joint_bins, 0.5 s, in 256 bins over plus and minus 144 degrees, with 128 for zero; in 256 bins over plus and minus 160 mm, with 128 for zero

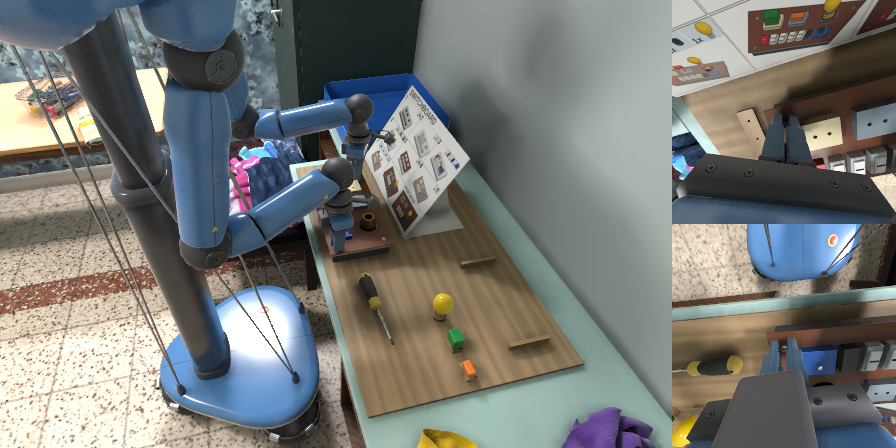R joints -22 -18 120 0 -102 -162, 304 -125 866, 0 0 -100, -8 100 0, 12. L joints -12 1 102 0 -103 165, 431 139 866, 0 0 -100, -46 -89 0, 8. Torso joints 753. Base. Camera 111 -872 1681, 18 70 -69, 97 -24 0

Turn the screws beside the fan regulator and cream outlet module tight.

128 128 128 128 128 128 14 128 128 128 128 128 128 14 128 128 128 128
